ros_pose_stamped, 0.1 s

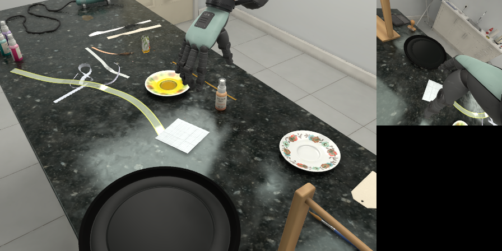R 476 295 200, -12 6 -99, 97 20 -11, 96, tips 15 -12 123, 26 105 124, 5 106 125, -16 106 122, -40 102 103. Base. Camera 908 834 624, -43 -63 -65, -83 56 -1
pose: {position: {x: 0.4764, y: 0.2953, z: 0.2001}, orientation: {x: -0.632, y: -0.772, z: 0.015, w: 0.068}}
gripper: {position: 0.0960}
thumb: {thumb_x: 0.0150, thumb_y: -0.0120, thumb_z: 0.1231}
index: {index_x: 0.0259, index_y: 0.1054, index_z: 0.1244}
middle: {middle_x: 0.0050, middle_y: 0.1063, middle_z: 0.1253}
ring: {ring_x: -0.0161, ring_y: 0.1062, ring_z: 0.1217}
little: {little_x: -0.0397, little_y: 0.1020, little_z: 0.1032}
base: {forward: 0.0000, left: 0.0000, turn_left: 0.000}

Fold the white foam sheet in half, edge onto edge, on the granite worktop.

pose: {position: {x: 0.4858, y: 0.3027, z: 0.1691}, orientation: {x: -0.599, y: -0.796, z: 0.001, w: 0.081}}
base: {forward: 0.0001, left: 0.0000, turn_left: 0.000}
